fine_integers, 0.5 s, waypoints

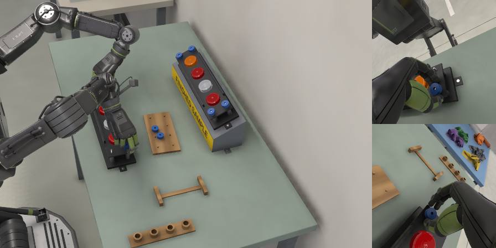R 467 -166 75, 1 -1 -100, 28 -96 1, 27, tips 16 25 124, 24 66 125, 6 67 124, -10 43 56, -22 42 51. L 469 166 71, -1 1 -100, 97 26 -1, 26, tips 15 -26 124, 24 -67 126, 6 -65 125, -10 -43 56, -22 -42 51. Base. Camera 211 -1257 1261, 28 66 -70, 94 -35 5
46690,-16647,7480,31024,4374,130,2670,1599,2501,12439,2370,6626,12464,634,6717,12448,-1012,4266,5621,-2169,4157,5112,46911,16611,7135,-19031,-24853,-19,2552,1452,-2584,12415,2370,-6729,12553,597,-6542,12505,-987,-4312,5551,-2184,-4198,5069,0,0,0

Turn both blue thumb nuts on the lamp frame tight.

46619,-16518,7406,24239,20066,28,3293,1513,2158,12438,2359,6994,12559,629,7032,12535,-1000,4014,6460,-2136,3966,5751,46898,16627,7239,-3979,-31092,13,3309,1500,-2252,12416,2371,-7124,12548,594,-7168,12510,-982,-4052,6237,-2169,-3994,5784,7,-8,2
